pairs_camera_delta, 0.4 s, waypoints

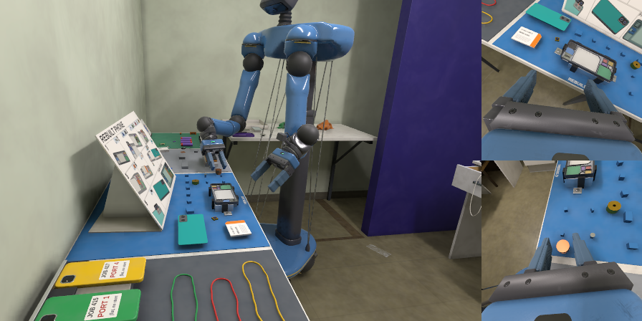R -94 23 1279, 31 83 -46, -90 9 -43, 42. L 75 68 998, -69 70 -18, -50 -28 82, 94. Base. Camera 438, 4 -95 -29

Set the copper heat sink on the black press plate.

R: position x=+2 y=+11 z=-1 rotation rx=-0.1 ry=+0.0 rz=+0.0 | L: position x=+0 y=+0 z=+1
